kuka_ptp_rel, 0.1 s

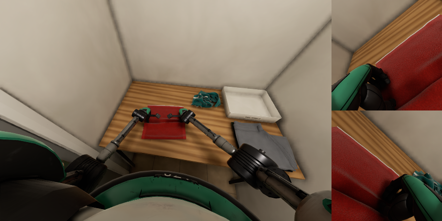R joints 35 6 -57 49 3 -39 51, 564 -30 16, 3 1 -100, 99 11 3, 15, tips 17 35 123, 21 64 125, 4 65 124, -13 61 121, -28 63 109. L joints 12 12 -18 71 -4 -42 30, 536 209 17, 3 1 -100, -99 -12 -3, 36, tips 15 -21 124, 22 -73 125, 4 -72 126, -13 -72 121, -28 -73 109. Torso joints 456. Base. Head 9 52. Camera 101 12 710, 60 9 -79, 15 -99 0

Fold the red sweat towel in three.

R: PTP_REL {A1 0.05, A2 -0.08, A3 0.00, A4 -0.16, A5 0.03, A6 0.06, A7 -0.03}
R: GRIP(27.3)
R: SET_thumb({thumb_x 0.1, thumb_y -2.9, thumb_z 0.1})
R: SET_index({index_x 0.0, index_y 2.1, index_z 0.0})
R: SET_middle({middle_x 0.0, middle_y 1.0, middle_z 0.0})
R: SET_ring({ring_x 0.0, ring_y 4.7, ring_z 0.0})
R: SET_little({little_x 0.0, little_y 4.6, little_z 0.0})
L: PTP_REL {A1 0.05, A2 0.00, A3 0.00, A4 -0.09, A5 0.03, A6 0.04, A7 -0.01}
L: GRIP(12.3)
L: SET_thumb({thumb_x 0.1, thumb_y -10.1, thumb_z -2.9})
L: SET_index({index_x 0.0, index_y 5.2, index_z -1.0})
L: SET_middle({middle_x 0.0, middle_y 3.0, middle_z -1.0})
